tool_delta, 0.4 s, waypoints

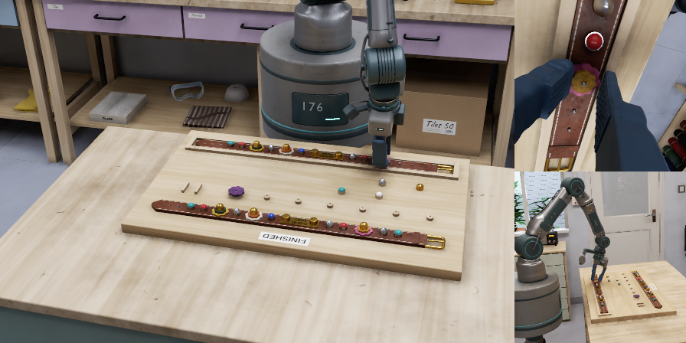R 257 835 1464, 8 96 27, 27 -28 92, 27. Camera 888, -2 51 86, 100 3 0

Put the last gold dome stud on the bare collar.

R489498478500500499494
